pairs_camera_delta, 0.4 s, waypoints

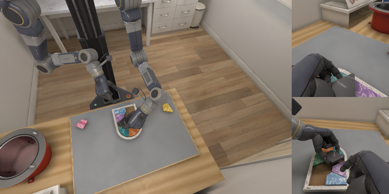R -163 -7 754, 48 47 74, -2 85 -53, 44, tips 15 7 125, 15 87 126, 6 44 74, -10 40 66, -22 39 59. L -108 133 743, -60 27 75, 29 -80 52, 29, tips 15 -15 125, 15 -72 125, 6 -45 65, -10 -42 58, -21 -41 53. Base. Camera 763, 4 -53 -85

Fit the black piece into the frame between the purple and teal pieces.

R: position x=+0 y=-1 z=+0 grip=+1 thumb thumb_x=+0 thumb_y=+1 thumb_z=+0 index index_x=+0 index_y=+0 index_z=+0 middle middle_x=+0 middle_y=-1 middle_z=-1 ring ring_x=+0 ring_y=+0 ring_z=+0 little little_x=+0 little_y=+0 little_z=+0 | L: position x=+0 y=+1 z=+1 rotation rx=-0.1 ry=-0.2 rz=-0.2 grip=-15 thumb thumb_x=+0 thumb_y=-7 thumb_z=-1 index index_x=+1 index_y=+7 index_z=-2 middle middle_x=+0 middle_y=+0 middle_z=+0 ring ring_x=+0 ring_y=+0 ring_z=+0 little little_x=+1 little_y=+1 little_z=+0 | base forward=+0 left=+0 turn_left=+0.0
